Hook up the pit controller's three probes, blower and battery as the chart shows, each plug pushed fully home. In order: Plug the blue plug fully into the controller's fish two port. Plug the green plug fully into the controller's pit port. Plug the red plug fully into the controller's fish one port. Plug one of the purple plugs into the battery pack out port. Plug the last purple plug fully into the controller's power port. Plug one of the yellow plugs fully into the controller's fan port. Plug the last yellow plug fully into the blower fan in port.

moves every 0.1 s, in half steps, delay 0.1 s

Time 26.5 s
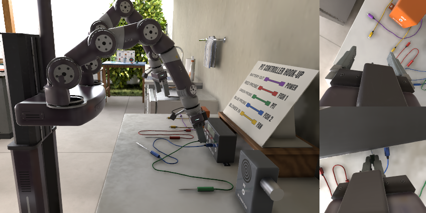C516 R549602484534594502507500400013e488493469 L507571584527595514546500411094e452461558

R511498499
hold
hold
hold
R513496499
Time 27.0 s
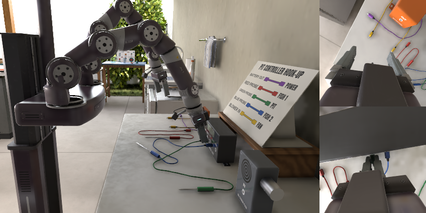C516 R550602484534594502507500400013e488493469 L507571584527595514546500411094e452461558

R517496499
R518496501
R522498501
hold
hold
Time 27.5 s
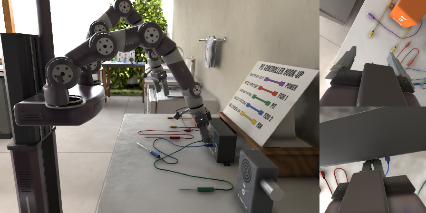C516 R552602484533594502507500400013e490495469 L506571584527595514546500411094e452461558

R508496498
R502496499
R497496499
R493496499
hold
